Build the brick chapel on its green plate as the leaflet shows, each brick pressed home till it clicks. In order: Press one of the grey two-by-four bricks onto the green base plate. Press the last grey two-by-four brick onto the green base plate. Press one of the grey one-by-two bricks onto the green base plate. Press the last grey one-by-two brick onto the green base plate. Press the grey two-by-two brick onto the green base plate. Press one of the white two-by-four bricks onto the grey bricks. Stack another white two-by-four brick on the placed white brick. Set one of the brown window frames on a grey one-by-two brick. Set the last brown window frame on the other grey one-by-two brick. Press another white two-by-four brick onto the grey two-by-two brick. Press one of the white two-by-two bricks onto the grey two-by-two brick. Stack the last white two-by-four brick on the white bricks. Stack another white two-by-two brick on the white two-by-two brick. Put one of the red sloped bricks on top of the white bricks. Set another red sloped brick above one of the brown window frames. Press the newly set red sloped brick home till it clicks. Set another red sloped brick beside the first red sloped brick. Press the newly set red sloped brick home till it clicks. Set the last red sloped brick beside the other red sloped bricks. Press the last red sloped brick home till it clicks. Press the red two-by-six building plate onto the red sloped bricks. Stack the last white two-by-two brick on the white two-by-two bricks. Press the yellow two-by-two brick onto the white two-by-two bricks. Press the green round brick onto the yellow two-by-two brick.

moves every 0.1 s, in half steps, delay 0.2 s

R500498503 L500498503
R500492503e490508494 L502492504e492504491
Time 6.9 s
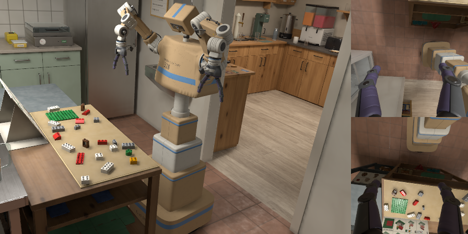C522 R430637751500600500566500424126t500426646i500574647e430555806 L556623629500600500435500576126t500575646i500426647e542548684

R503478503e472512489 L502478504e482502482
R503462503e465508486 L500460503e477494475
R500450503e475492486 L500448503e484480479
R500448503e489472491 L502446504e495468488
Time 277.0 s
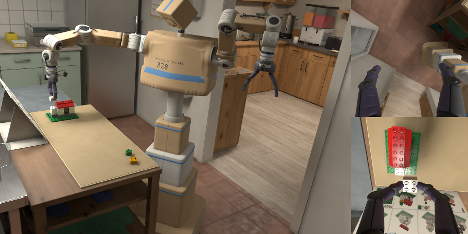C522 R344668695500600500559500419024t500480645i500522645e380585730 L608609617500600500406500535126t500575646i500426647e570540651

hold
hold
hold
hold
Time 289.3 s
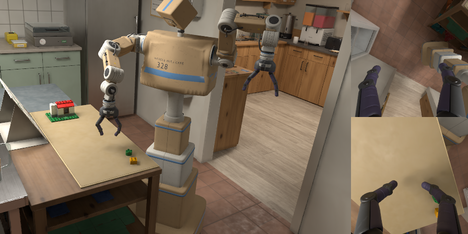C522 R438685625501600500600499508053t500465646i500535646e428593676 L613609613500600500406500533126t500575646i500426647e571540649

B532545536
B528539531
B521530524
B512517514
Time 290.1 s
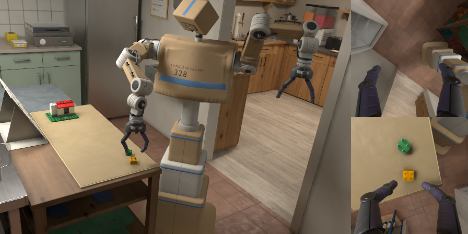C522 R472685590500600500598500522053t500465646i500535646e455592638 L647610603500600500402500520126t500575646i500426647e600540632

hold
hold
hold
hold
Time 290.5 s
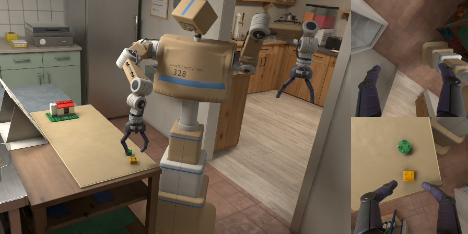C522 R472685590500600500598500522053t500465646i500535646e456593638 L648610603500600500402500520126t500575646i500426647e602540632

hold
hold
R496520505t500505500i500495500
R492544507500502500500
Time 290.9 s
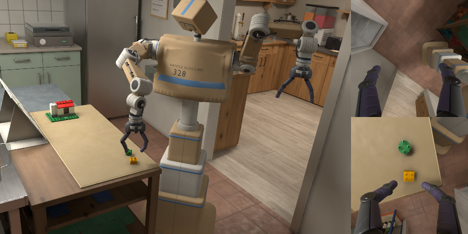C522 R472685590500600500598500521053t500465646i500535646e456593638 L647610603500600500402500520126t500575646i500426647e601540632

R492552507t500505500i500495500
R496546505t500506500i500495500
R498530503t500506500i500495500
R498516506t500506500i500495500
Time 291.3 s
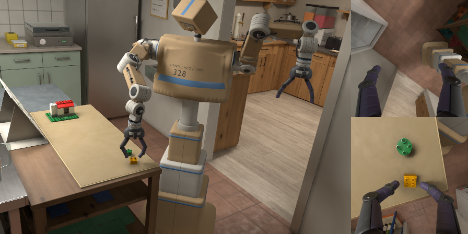C522 R471694591500600500598499521044t500470646i500530647e457598638 L647610603500600500402500520126t500575646i500426647e601540632

Rt500506500i500495500
Rt500506500i500495500
Rt500506500i500495500
Rt500501500i500499500
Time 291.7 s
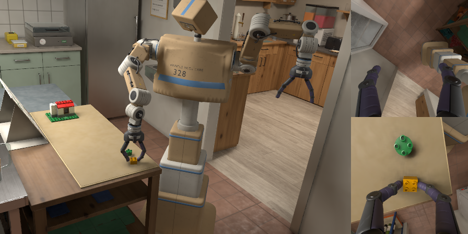C522 R471697591500600500598500521031t500477646i500525647e458601638 L647610603500600500402500520126t500575646i500426647e601540632

Rt500513495i500481494
R499498504t500524488i500465483
Rt500532482i500454473
R499496504
R495484506t500531484i500454473
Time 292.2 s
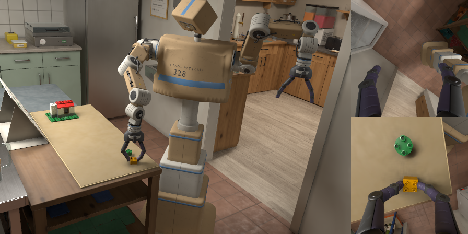C522 R471697591500600500598500521026t500480646i500523647e458601638 L647610603500600500402500520126t500575646i500426647e601540632

R488472509500502500500t500530484
R464464521500508500500
R439460534500514500500
R416462544500518500500
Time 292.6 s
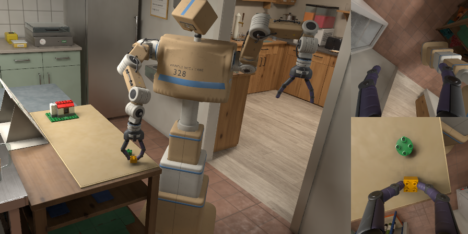C522 R470695591500600500598500520024t500482645i500523646e456599638 L647610603500600500402500520126t500575646i500426647e601540632

R404466550501522498500
R402468553501526498500
R403470552501530498500e421476548
R400470552500532500500
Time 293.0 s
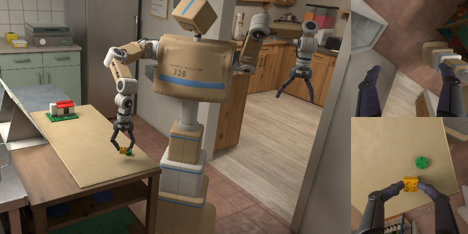C522 R455688598500600499600500508024t500482645i500523646e437593644 L647610603500600500402500520126t500575646i500426647e601540632

R403470552502532501500
R400468552502534501500
R404468550501534498500
R406472551501534498500
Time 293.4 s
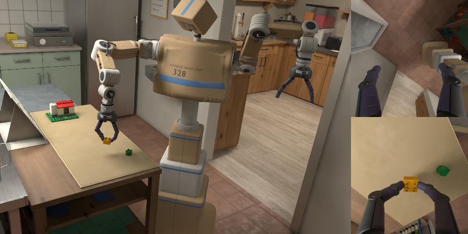C522 R435682609500600499599500486024t500482645i500523646e420589656 L647610603500600500402500520126t500575646i500426647e601540632

R404470550500534500500
R404470550502534501500
R404468550502532501500
R403470552502532501500
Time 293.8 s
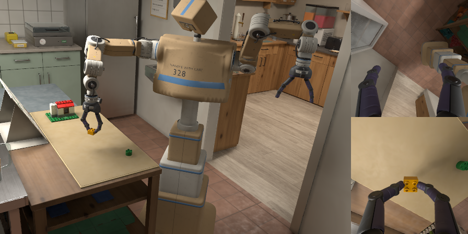C522 R414676619501600499593499462024t500482645i500523646e409586669 L647610603500600500402500520126t500575646i500426647e601540632

R404470550500530503500e485486534
R405470549500528503500
R409470547500524500500
R420478542500520500500
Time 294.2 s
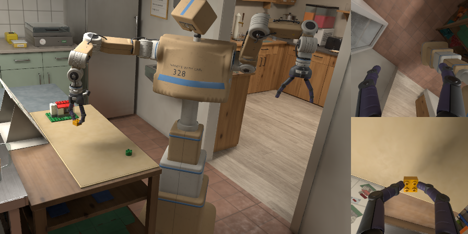C522 R394670629501600499581499442024t500482645i500523646e404584679 L647610603500600500402500520126t500575646i500426647e601540632

R432486536500514503500
R452498526500510503500
R471504518
R488504509
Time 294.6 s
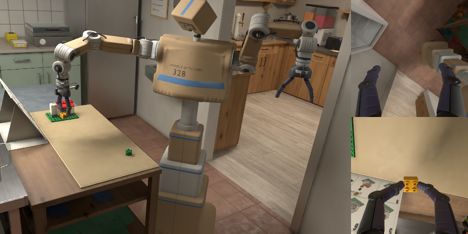C522 R377666637501600499572499431024t500482645i500523646e402584683 L647610603500600500402500520126t500575646i500426647e601540632

hold
R503498502500502503500t500529485i500454472
hold
hold
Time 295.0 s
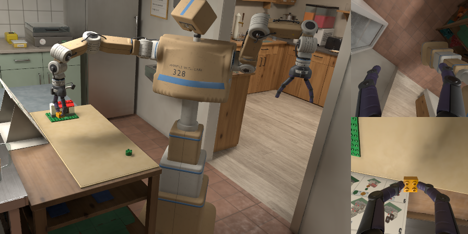C522 R372668639501600499571499429024t500482645i500523646e402585682 L647610603500600500402500520126t500575646i500426647e601540632

hold
hold
R506496502
R510496500
hold
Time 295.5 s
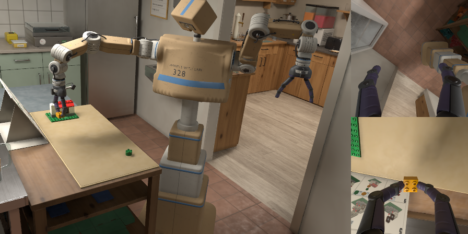C522 R372668639500600499570500429024t500482645i500523646e402585682 L647610603500600500402500520126t500575646i500426647e601540632

R507496500
R504496501
hold
hold
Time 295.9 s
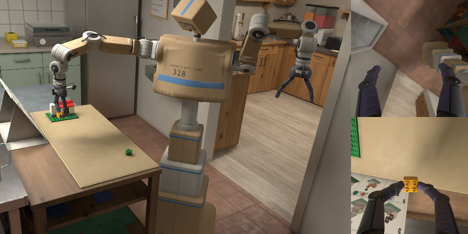C522 R373668639500600499570500429024t500482645i500523646e402585683 L647610603500600500402500520126t500575646i500426647e601540632

B498497498
B492490491
B484480483
B478471476
B472464471
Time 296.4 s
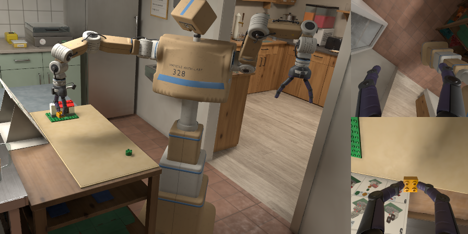C522 R372667641499600500569500428024t500482645i500523646e401585686 L645611603500600500402500521126t500575646i500426647e599540633

R497500505499500497500 B469461467
B468461467
B471464469
R508494498 B474468473
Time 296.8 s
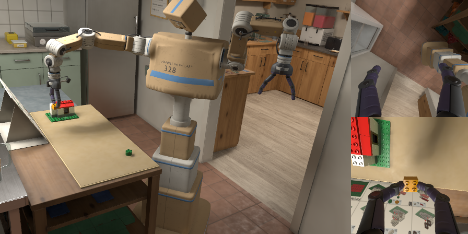C522 R355668669500600499563499423024t500482645i500523646e388585710 L625610609500600500404500529126t500575646i500426647e582540642

B481476479
B489486488
hold
hold
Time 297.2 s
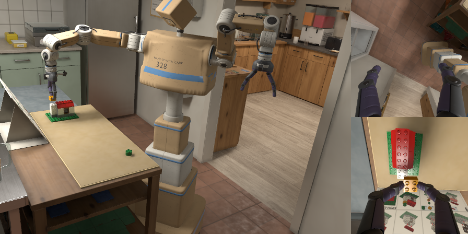C522 R343668697501600499557499418024t500482645i500523646e379584734 L607610616500600500407500536126t500575646i500426647e568540651

hold
hold
hold
hold
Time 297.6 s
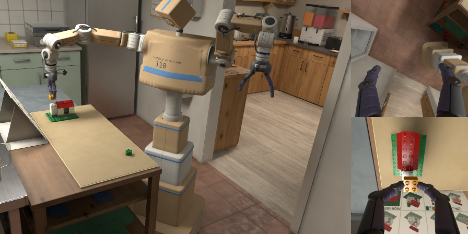C522 R343667698500600500557500418024t500482645i500523646e379584736 L606611615500600501407500537126t500575646i500426647e566540652

Rt500529486i500454471
hold
hold
hold
